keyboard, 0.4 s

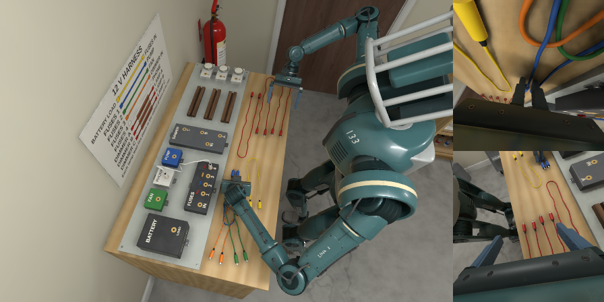R 255 869 791, -17 79 -60, -96 2 30, 110. L 53 1003 470, 7 79 61, -99 0 12, 14. Base. Camera 1019, 1 85 53, 100 -1 0

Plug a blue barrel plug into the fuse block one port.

L> x14
